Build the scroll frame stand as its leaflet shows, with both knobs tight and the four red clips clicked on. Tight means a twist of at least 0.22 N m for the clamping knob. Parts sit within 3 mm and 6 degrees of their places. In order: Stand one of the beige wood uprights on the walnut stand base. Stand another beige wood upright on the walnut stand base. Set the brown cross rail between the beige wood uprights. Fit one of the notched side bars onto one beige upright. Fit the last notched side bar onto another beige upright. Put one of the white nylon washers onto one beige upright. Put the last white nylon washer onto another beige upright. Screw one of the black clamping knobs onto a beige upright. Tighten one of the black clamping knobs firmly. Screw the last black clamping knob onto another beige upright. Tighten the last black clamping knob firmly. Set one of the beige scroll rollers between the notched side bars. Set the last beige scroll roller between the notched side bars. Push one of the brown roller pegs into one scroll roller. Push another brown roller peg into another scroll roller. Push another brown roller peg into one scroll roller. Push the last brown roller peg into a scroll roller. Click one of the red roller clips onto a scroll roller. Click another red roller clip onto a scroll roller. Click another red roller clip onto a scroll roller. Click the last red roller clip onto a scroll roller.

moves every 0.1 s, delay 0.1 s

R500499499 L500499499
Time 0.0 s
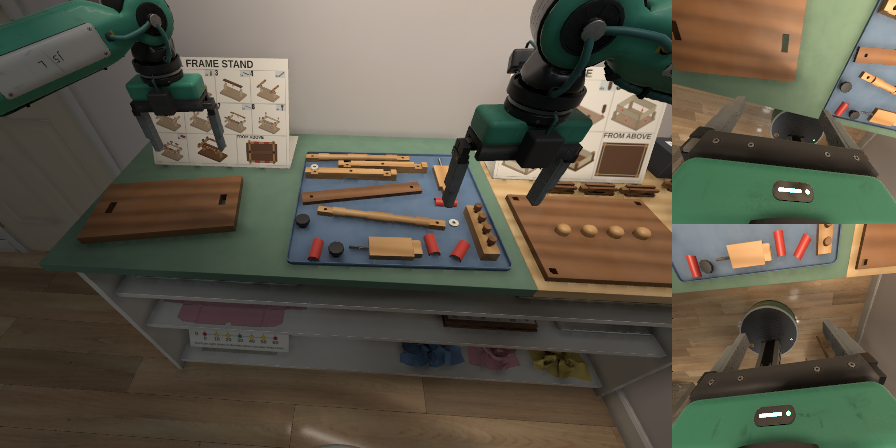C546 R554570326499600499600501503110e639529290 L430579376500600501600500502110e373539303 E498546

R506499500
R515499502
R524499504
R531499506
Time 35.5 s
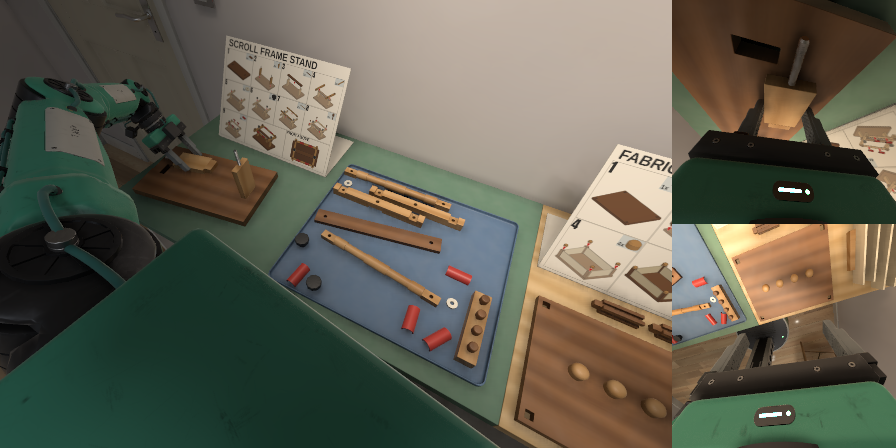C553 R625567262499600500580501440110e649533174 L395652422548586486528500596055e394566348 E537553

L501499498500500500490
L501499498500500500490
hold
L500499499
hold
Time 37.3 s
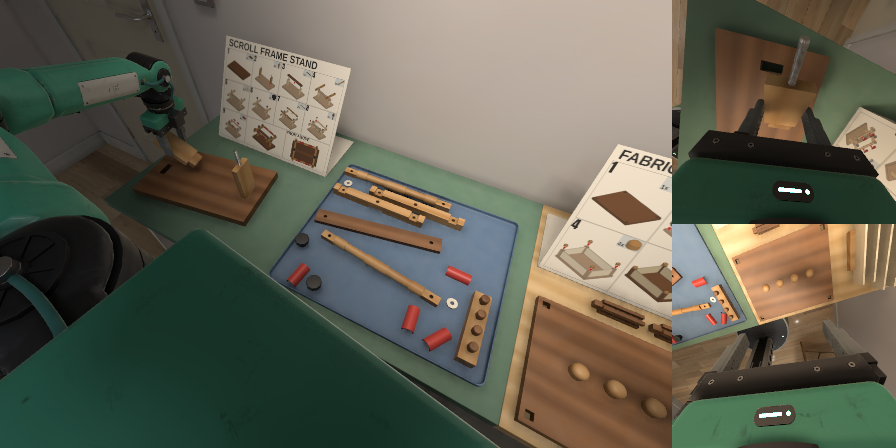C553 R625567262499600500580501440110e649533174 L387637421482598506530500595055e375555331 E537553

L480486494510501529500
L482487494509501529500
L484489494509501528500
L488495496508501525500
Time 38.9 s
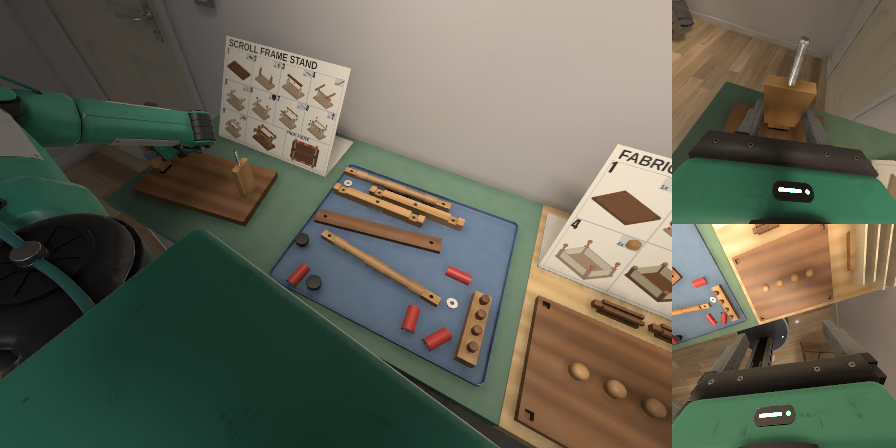C553 R625567262499600500580501440110e649533174 L374637418419550530534499594055e378557335 E537553

L500505499
hold
hold
hold
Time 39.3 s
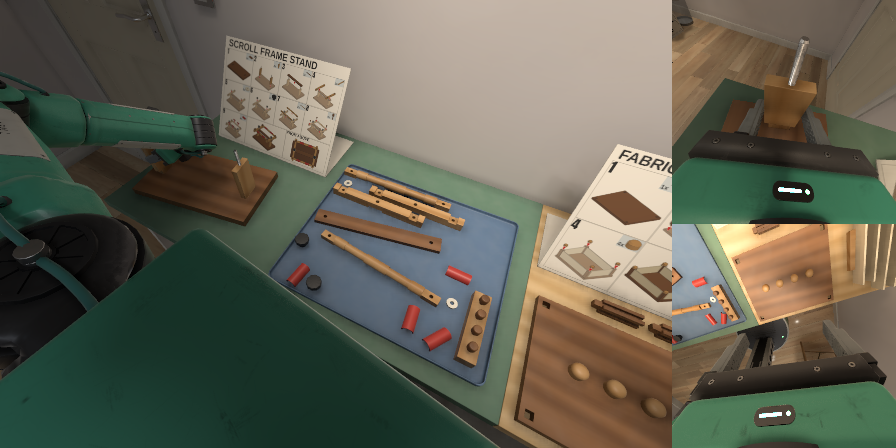C553 R625567262499600500580501440110e649533174 L374639418419550530534499594055e379557336 E537553

L500503498
L500507498500501501500
L500508498
L500505498
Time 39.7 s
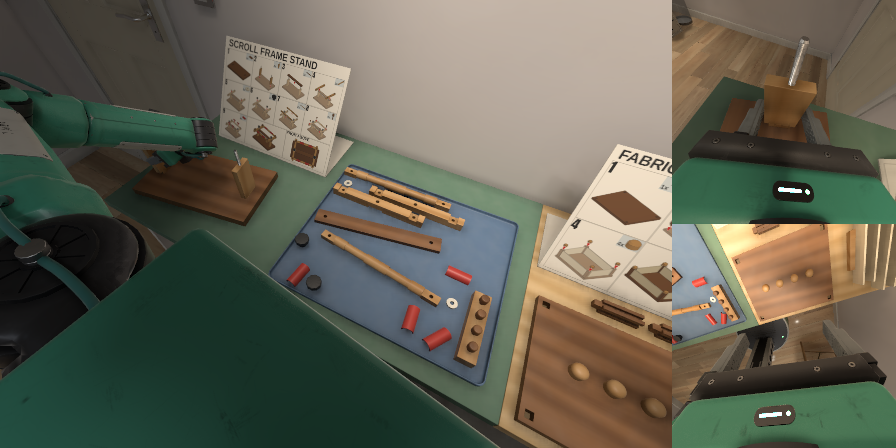C553 R625567262499600500580501440110e649533174 L374641418419550531535499594055e380557337 E537553

L500502498
hold
hold
hold
L500499498500500499512
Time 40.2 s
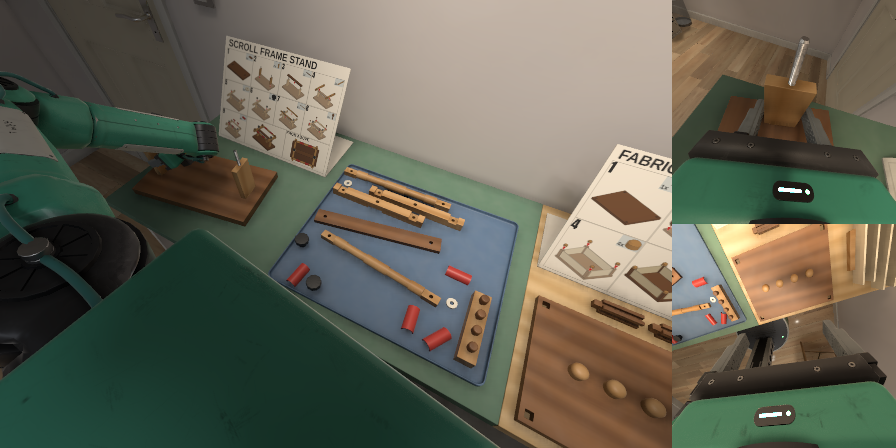C553 R625568262499600500580501440110e649533174 L374643418419550531535499594055e380558338 E537553

hold
L500498499
hold
hold
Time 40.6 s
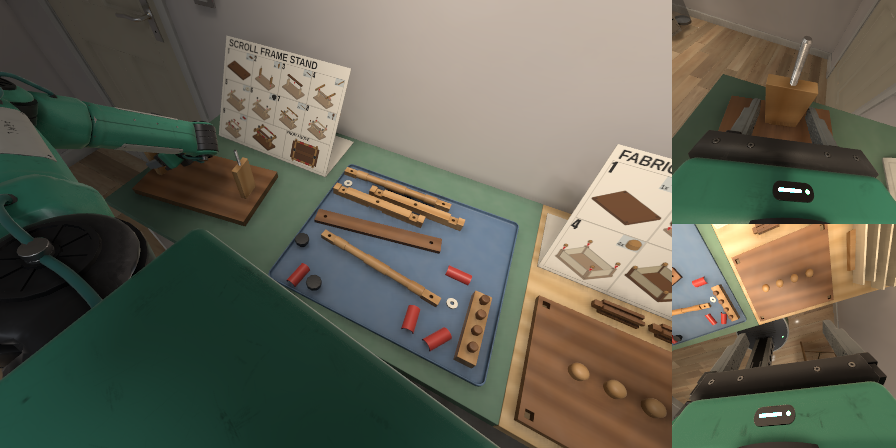C553 R625567262499600500580501440110e649533174 L374643418419550531535499594067e380558338 E537553

hold
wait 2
L509493495
L518486492
L523477490499500498500
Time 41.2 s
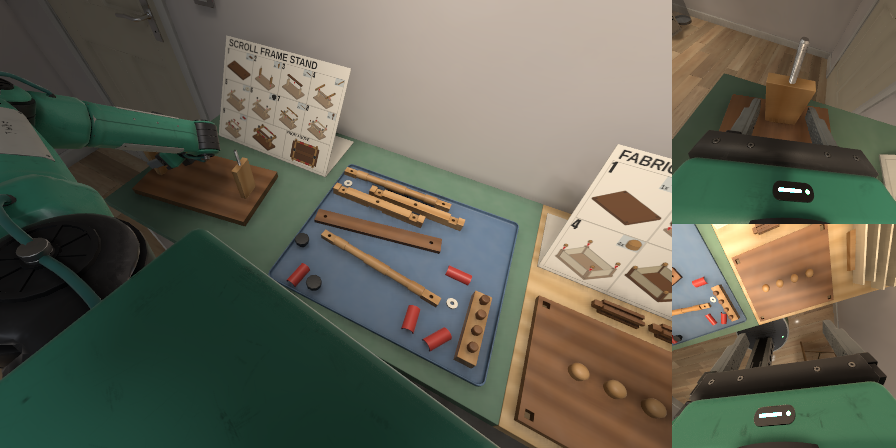C553 R625567262499600500580501440110e649533174 L377641417419550531535499594067e380558337 E537553

L522470490498500495500
L517460493496499490500
L513454494495499486487
L523460490493499481500
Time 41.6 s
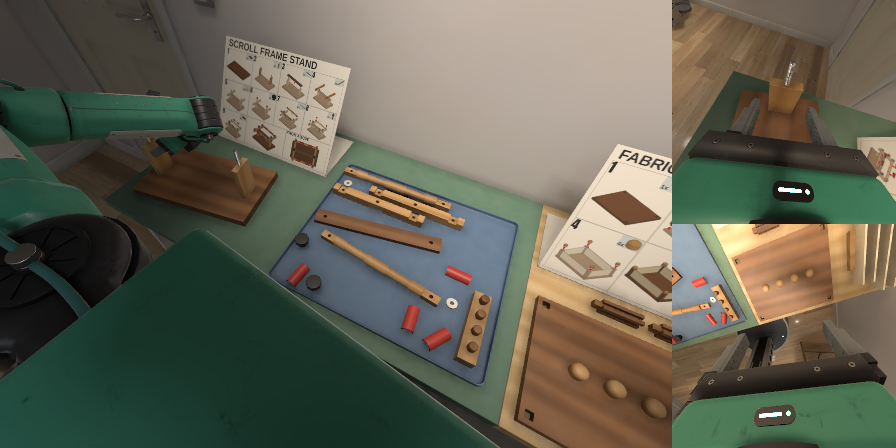C553 R625568262499600500580501440110e649533174 L385627414425560528535500594067e375556332 E537553

L538472486492500478500
L549484483492500478500e499502498
L555492481492499478500e503502503
L556494480491499478500e504500506
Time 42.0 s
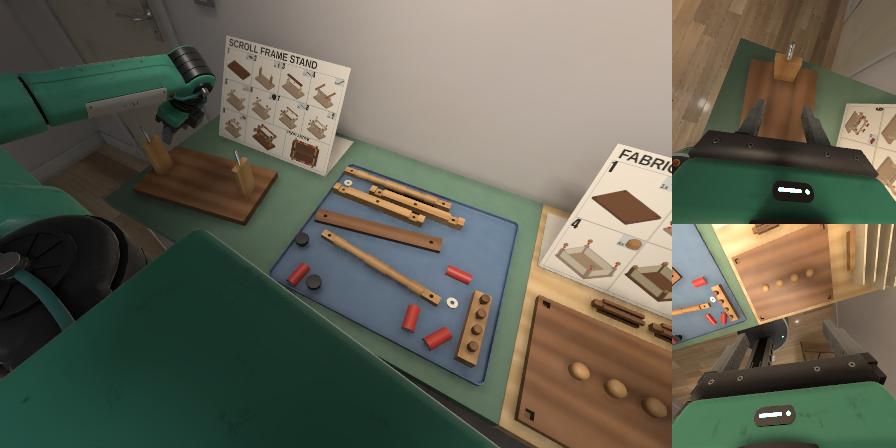C553 R625567262499600500580501440110e649533174 L402616408448583520535499594054e371554326 E537553

L557494479491499478500e505498507
L557495478492499478500
L557495479493499479500
L557495480493499482500
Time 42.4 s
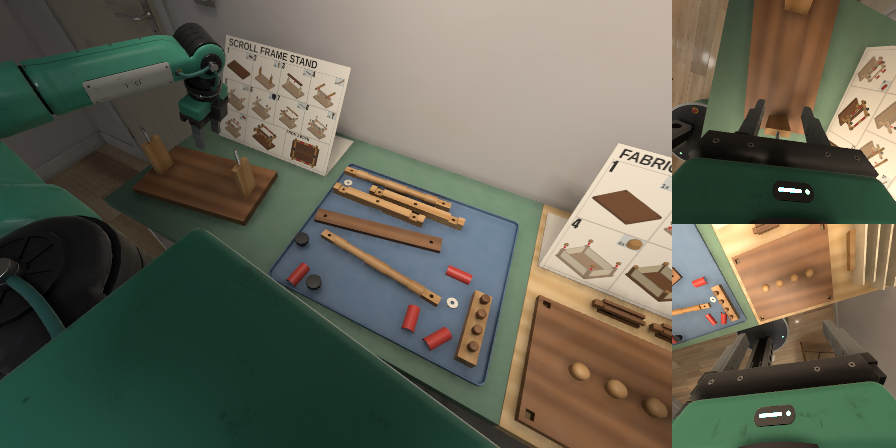C553 R625567262499600500580501440110e649533174 L426613399477597509534499594054e372554328 E537553

L556495480494500485500
L555496480496500489500
L555498480497499492500
Re500500502 L554499480498498495500e521492523
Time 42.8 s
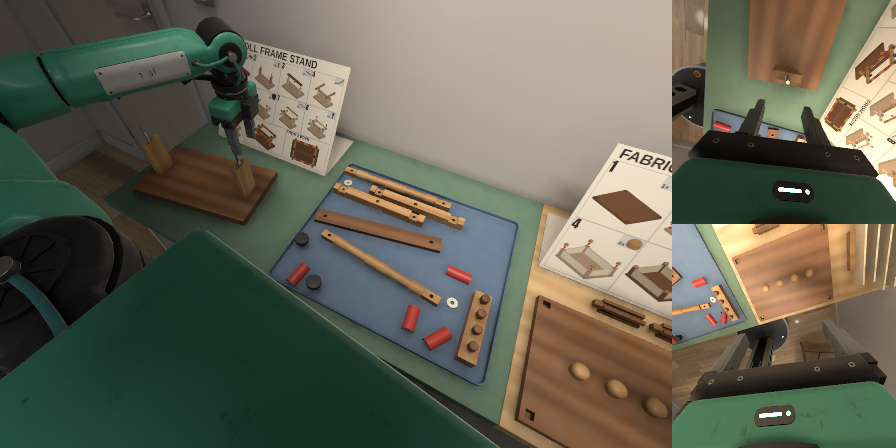C553 R625567262499600500580501440110e649533174 L450612390496600501534500594054e376553333 E537553

L553499480
L552498481
L551502481
L551503481500499499500
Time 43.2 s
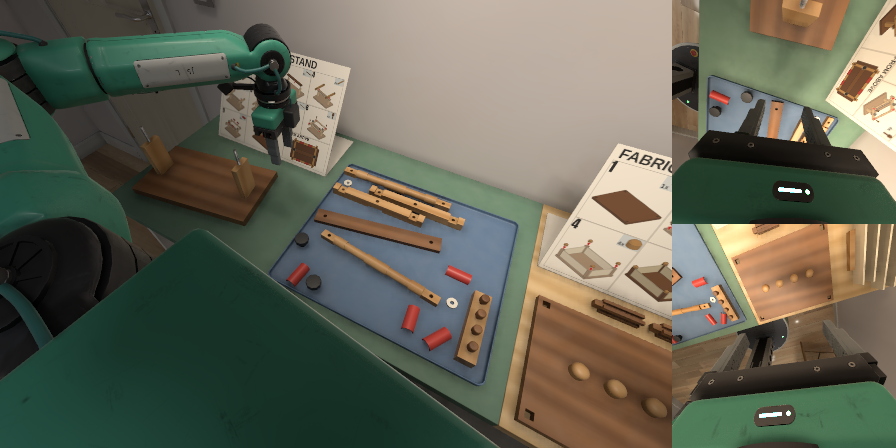C553 R625567262499600500580501440110e649533174 L473612382499600500532500595054e386550344 E537553

L550505481
L550507481e542494526
L550509481e545495525
L550511482e547498523
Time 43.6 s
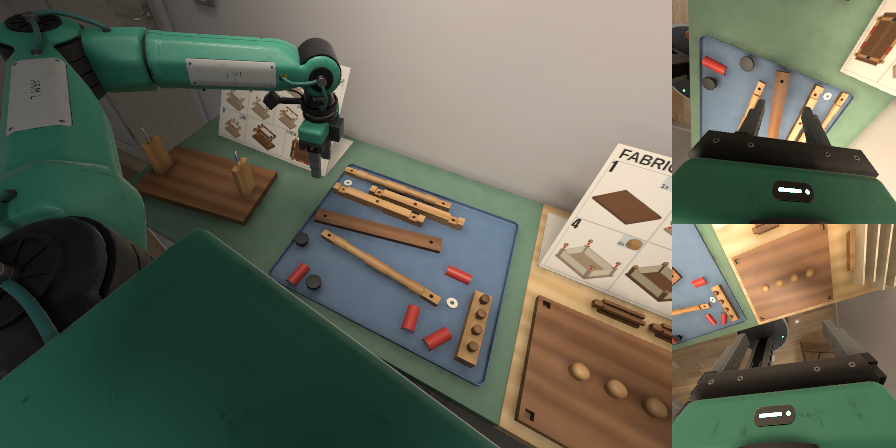C553 R625567262499600500580501440110e648533174 L495615374499600500531500595054e402548355 E537553

L549514482e550501521
L549515482e550502518
L548515482
L547516482501499500500
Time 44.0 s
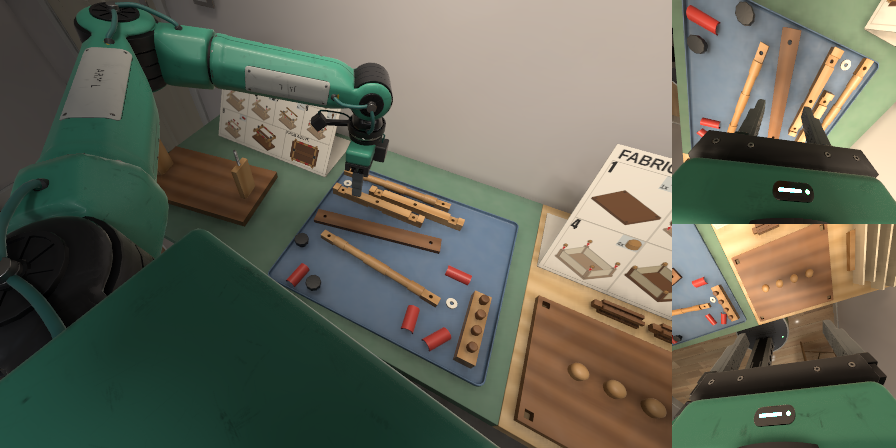C553 R625567262499600500580501440110e648533174 L517621366499600500531501595054e423548364 E537553

L546519483
L540528485
L532535488
L520538492e528519501
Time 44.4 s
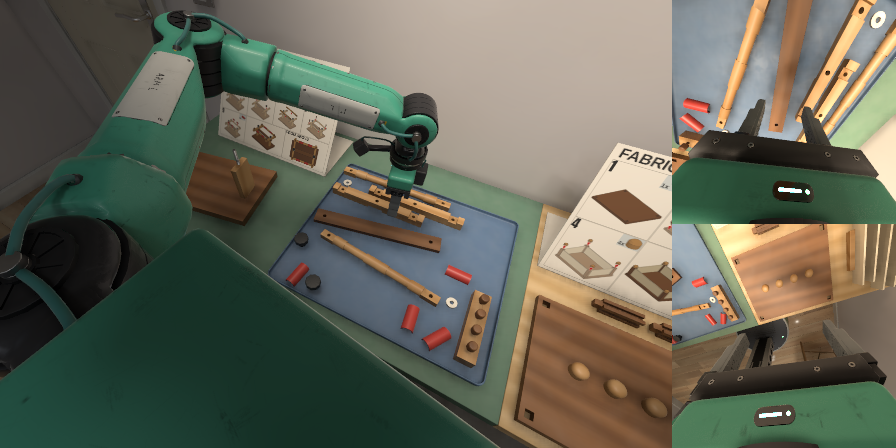C553 R625567262499600500580501440110e648533174 L536632360499600500530500595054e444552368 E537553

L510536496e517516500
L503528499
L499520499
L498510500
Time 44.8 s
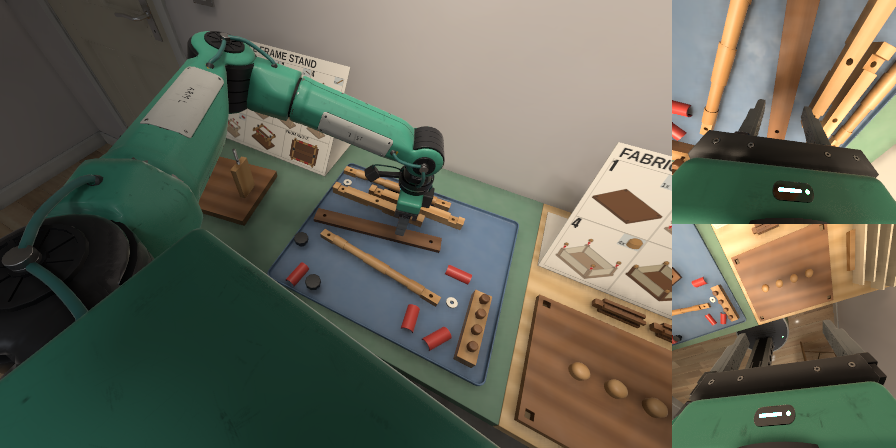C553 R625567262499600500580501440110e648533174 L540646358499600500530500595054e453559368 E537553

hold
hold
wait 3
L498499500
hold
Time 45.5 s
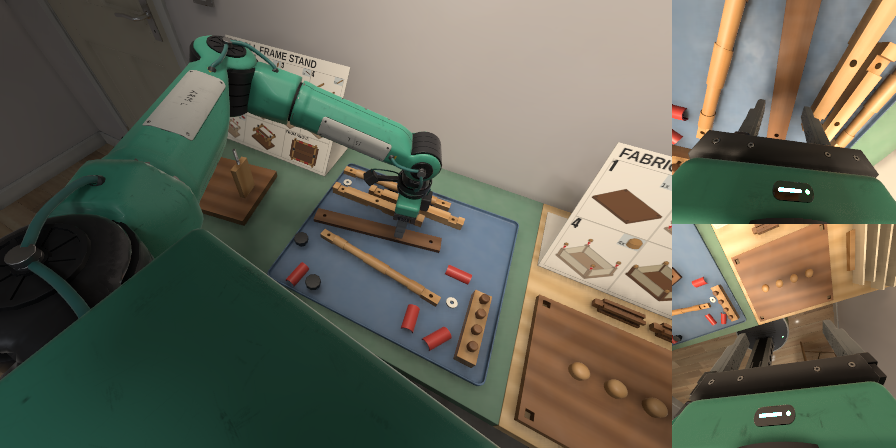C553 R625567262499600500580501440110e648533174 L540647358499600500530500595054e454560368 E537553

L498499500
hold
hold
L493502502
L485504504500500499500
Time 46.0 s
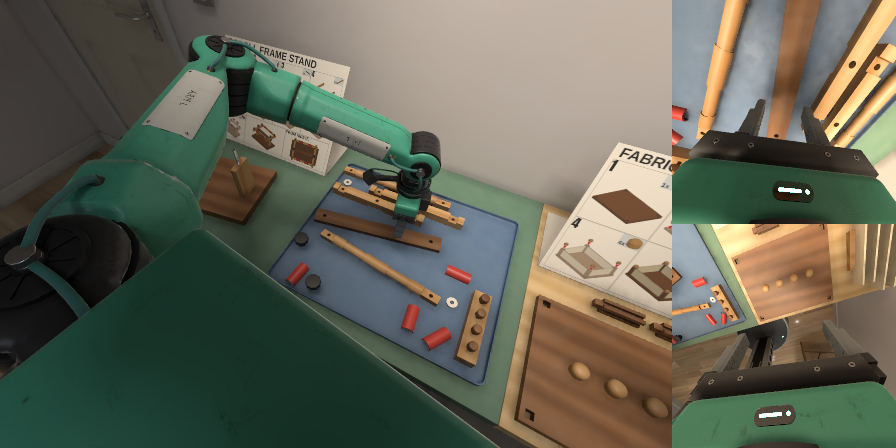C553 R625567262499600500580501440110e648533174 L540647358499600500530500595054e453560368 E537553

L479506506
L476506506
L476508506500501500500
L479510506
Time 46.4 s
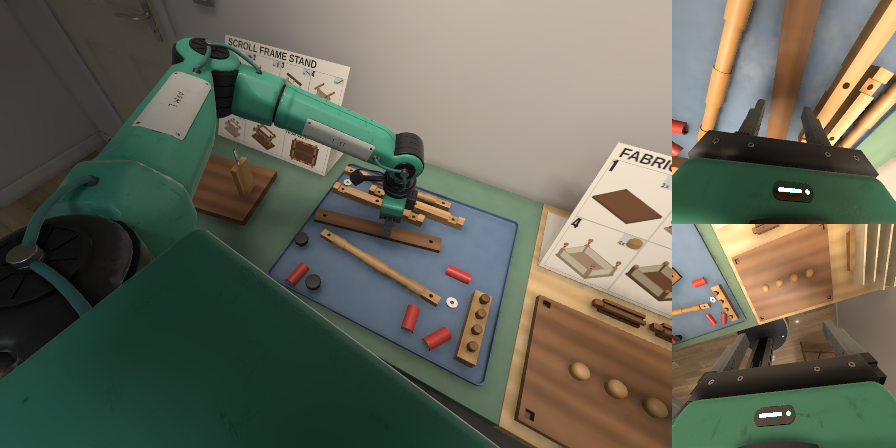C553 R625567262499600500580501440110e648533174 L532650361500600500530500595054e445561368 E537553

L487513503
L494515501
L498513500
L499509499
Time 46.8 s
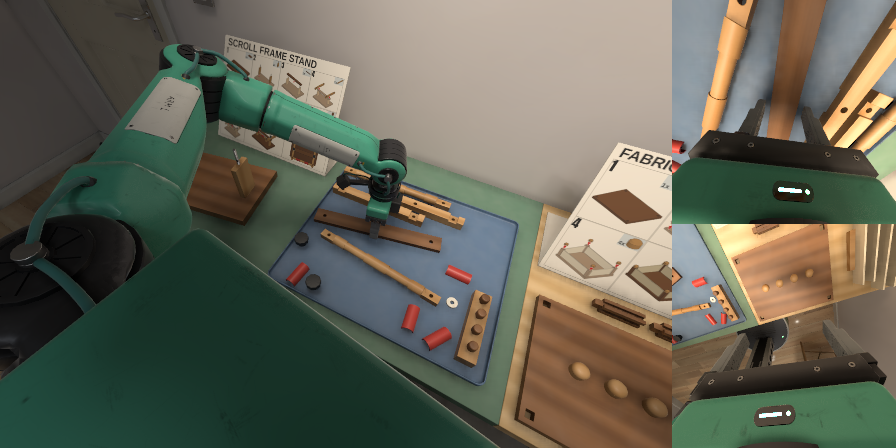C553 R625567262499600500580501440110e648533174 L527656363500600500531500595054e441563367 E537553

L499504499
hold
L500499500
hold
hold
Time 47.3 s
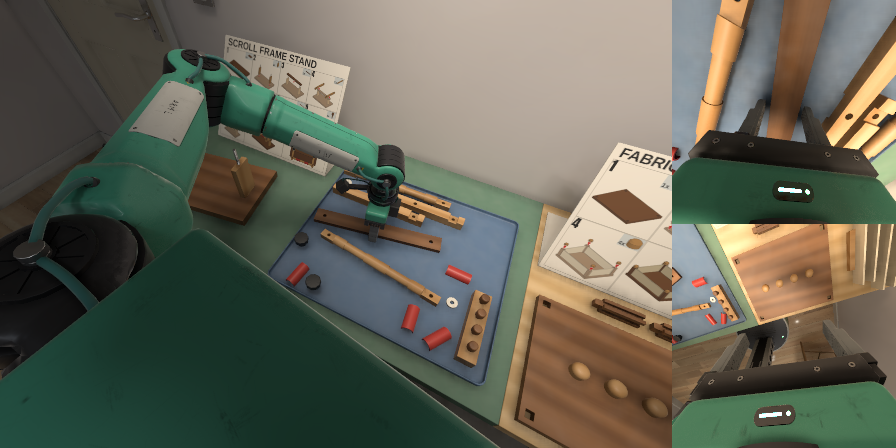C553 R625567262499600500580501440110e648533174 L526658363500600500531500595054e441565367 E537553

hold
L499499499500500500460
L499499499500500500460
L499499499500500499460
L499499500500500499490
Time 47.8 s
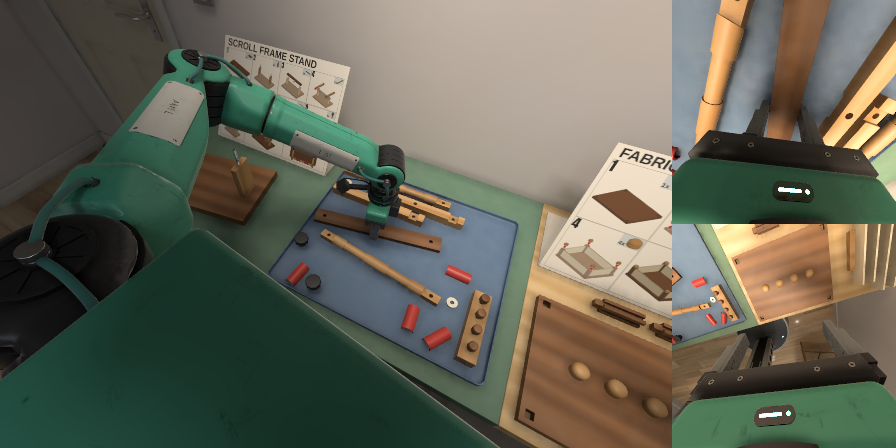C553 R625567262499600500580501440110e648533174 L526658363500600500531500595039e441565367 E537553

L499500500500500500490
L500500500500500500490
hold
L499499499
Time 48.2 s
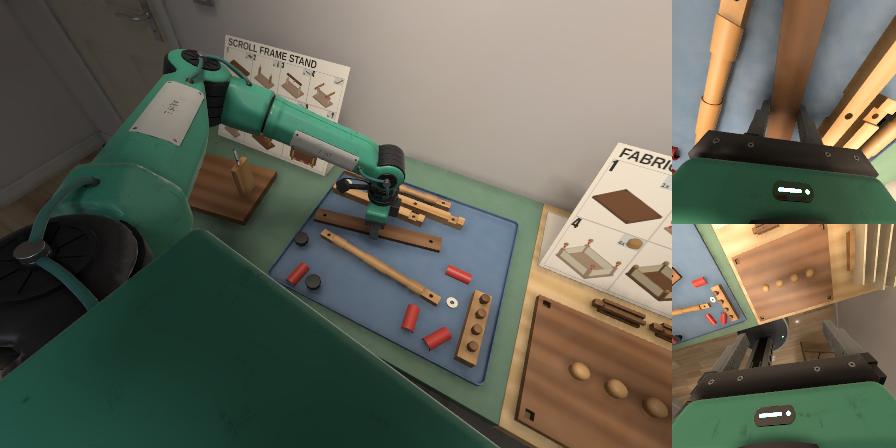C553 R625567262499600500580501440110e648533174 L527658363500600500531500595039e441565367 E537553

hold
hold
hold
L500488500e501491501
L500476500
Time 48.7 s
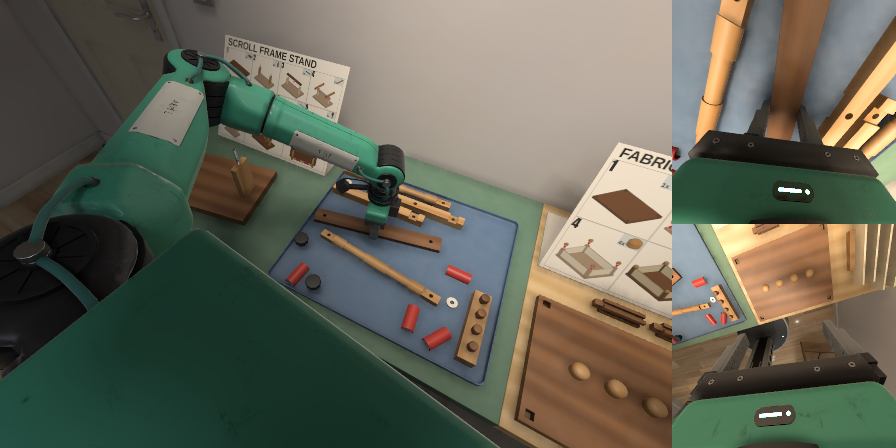C553 R625567262499600500580501440110e648533174 L526658363500600500531500595039e441565367 E537553

L498464500
L494457500
L483456504
L470460507
